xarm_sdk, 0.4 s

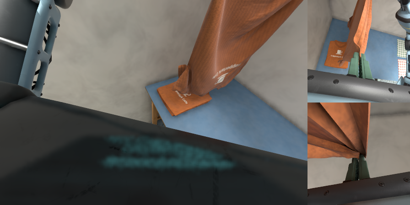R 700 -384 1532, 95 -26 -16, 20 13 97, 4. L 451 -24 1539, 34 -58 -74, -81 -58 9, 4. Base. Head 14 54. Camera 80 20 1433, 56 14 -81, 25 -97 0
right.set_servo_cartesian([700.4, -383.7, 1532.3, 99.3, 10.2, 76.3])
right.set_gripper_position(29)
left.set_servo_cartesian([450.6, -24.0, 1538.5, 173.2, -41.6, -49.8])
left.set_gripper_position(31)
base.move(0.0, 0.0, 0.0)
head.move(14.3, 54.5)

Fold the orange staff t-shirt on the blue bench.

right.set_servo_cartesian([698.4, -385.8, 1533.0, 99.1, 10.1, 76.2])
right.set_gripper_position(52)
left.set_servo_cartesian([448.1, -25.4, 1539.5, 173.4, -41.6, -49.9])
left.set_gripper_position(53)
base.move(2.2, 1.3, 0.0)
head.move(14.3, 54.3)
